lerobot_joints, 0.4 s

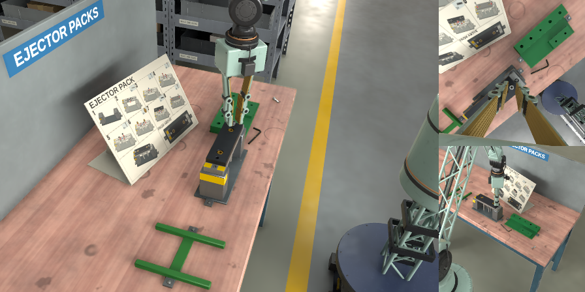R joints 75 41 105 0 34 65, 227 -736 160, 0 0 -100, -65 76 0, 23. Torso joints 234. Camera 1184 -546 821, -76 -18 -63, -28 96 6
{"j1.pos": 74.9, "j2.pos": 41.1, "j3.pos": 104.7, "j4.pos": -0.2, "j5.pos": 34.4, "j6.pos": 64.7, "grip.pos": 13, "t1.pos": 233.9}

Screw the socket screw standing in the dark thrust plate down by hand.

{"j1.pos": 74.9, "j2.pos": 41.5, "j3.pos": 104.9, "j4.pos": -0.2, "j5.pos": 33.8, "j6.pos": 58.2, "grip.pos": 13, "t1.pos": 233.9}
